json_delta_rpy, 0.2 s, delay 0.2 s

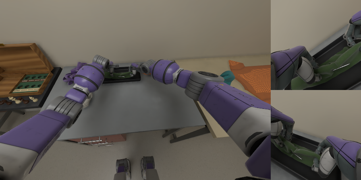R 659 -9 827, 3 44 -90, 99 12 9, 0, tips 17 37 106, 21 50 108, 6 45 63, -10 43 56. L 674 129 837, 5 0 -100, -100 0 -5, 7, tips 15 -24 124, 22 -47 124, 4 -45 125, -12 -47 122. Base. Head -5 55. Camera 142 -6 1342, 57 -5 -82, -9 -100 0

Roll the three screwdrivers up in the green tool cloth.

{"right": {"grip": 0.12, "thumb": {"thumb_x": -0.5, "thumb_y": -9.3, "thumb_z": 1.6}, "index": {"index_x": -2.2, "index_y": 15.2, "index_z": 2.0}, "middle": {"middle_x": 0.0, "middle_y": -0.8, "middle_z": 7.0}, "ring": {"ring_x": 0.0, "ring_y": -0.5, "ring_z": 3.9}}, "left": {"grip": 0.46, "thumb": {"thumb_x": -1.0, "thumb_y": 13.9, "thumb_z": 0.9}, "index": {"index_x": 0.6, "index_y": -23.4, "index_z": -0.4}, "middle": {"middle_x": -0.1, "middle_y": -18.8, "middle_z": -0.3}, "ring": {"ring_x": -0.2, "ring_y": -18.6, "ring_z": 0.2}}}
